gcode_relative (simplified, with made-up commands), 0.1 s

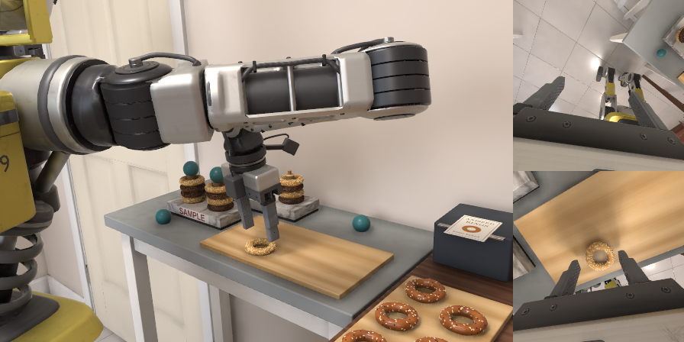R 297 -255 892, 12 -7 -99, -52 -85 0, 66. L 300 269 1140, 0 0 -100, 0 -100 0, 110. Base. Camera -439 -580 1233, 88 39 -28, 39 -92 -6

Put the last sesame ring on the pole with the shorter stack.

T1 G91 G1 X-0.1 Y-0.7 Z-5.1
